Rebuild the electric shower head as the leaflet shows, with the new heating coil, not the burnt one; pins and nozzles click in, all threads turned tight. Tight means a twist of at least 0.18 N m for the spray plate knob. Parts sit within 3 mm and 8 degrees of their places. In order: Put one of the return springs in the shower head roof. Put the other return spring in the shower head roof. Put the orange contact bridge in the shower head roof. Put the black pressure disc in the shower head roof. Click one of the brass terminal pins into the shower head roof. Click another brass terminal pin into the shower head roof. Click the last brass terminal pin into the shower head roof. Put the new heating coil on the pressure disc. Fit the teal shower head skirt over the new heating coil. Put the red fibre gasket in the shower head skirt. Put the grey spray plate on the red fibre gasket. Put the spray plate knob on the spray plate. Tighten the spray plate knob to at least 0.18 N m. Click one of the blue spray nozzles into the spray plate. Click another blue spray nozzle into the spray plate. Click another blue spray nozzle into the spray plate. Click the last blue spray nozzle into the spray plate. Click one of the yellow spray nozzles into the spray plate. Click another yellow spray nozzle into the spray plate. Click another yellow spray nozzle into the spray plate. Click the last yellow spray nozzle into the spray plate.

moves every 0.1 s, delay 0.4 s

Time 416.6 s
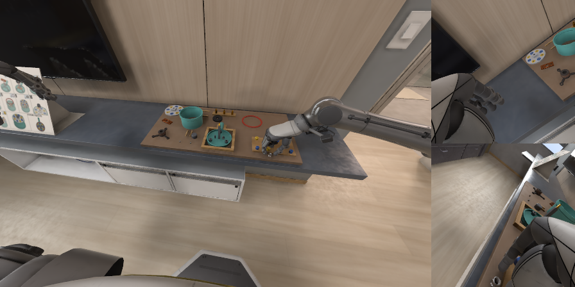C546 R556611346497600501401497514012t515530634i517571636m507547580r489543571e642554280 L376550331500600500485500401104t509510633i525388635m507387635r489387631e347561249 E509545

Rt501504500i500495500
Ri500494500
Rt501504500i501494500
Ri501494500
Rt501503500i501494500
Rt500504500
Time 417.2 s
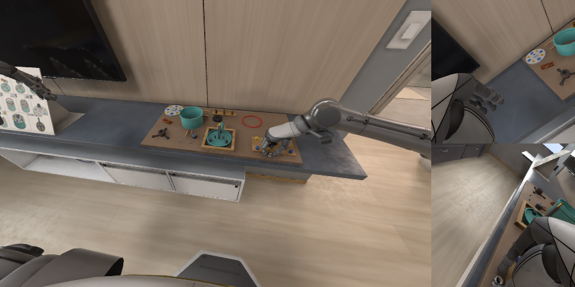C546 R556612346497600501401497514007t516534634i517567636m507547581r489543571e642554280 L376550331500600500485500401104t509510633i525388635m507387635r489387631e347561249 E509545

R501500499t500503499i500496498m499500499
Rt500508497i501492496m500500497r500500498
Rt501512496i502488495m500500496r500500497
R501497500t501512496r500500497
R501492500t501511497m500500497r500500497
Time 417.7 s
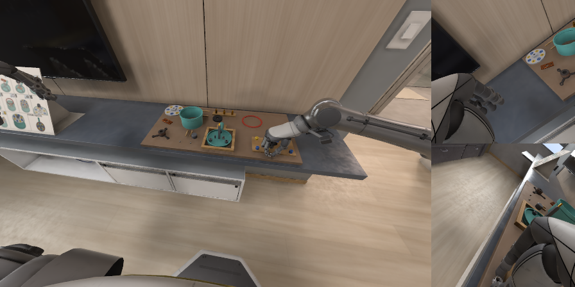C546 R556612346497600501401497514002t516536635i517561636m507547581r489543571e642554281 L376550331500600500485500401104t509510633i525388635m507387635r489387631e347561249 E509545

R494487500500498500500t501511497m500500497r500500497
R481483501500495500500t501511497m500500497r500500497
R466482503499490500500t501511497m500500497r500501497e479496530
R455482505500484500500t501511497m500500497r500501497e469498540
R449483506500479500500t501511496m500500497r500501497e462498545
